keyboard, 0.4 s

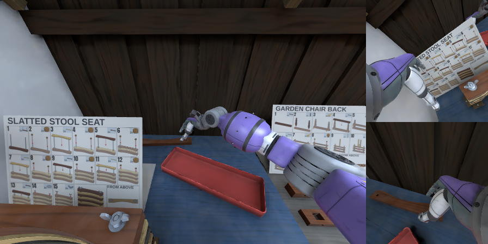R -6 392 486, -57 82 -8, -7 5 100, 37, tips 15 11 125, 15 82 126, 6 44 74, -10 40 66. L -426 146 124, 0 100 0, -3 0 -100, 72, tips 15 12 123, 15 -106 124, 6 -44 74, -10 -40 66. Base. Head 2 33. Camera 1288, 0 55 84, 100 0 0

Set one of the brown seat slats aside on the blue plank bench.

R> a70 r1 s4 i3 e1 l24 L> x1
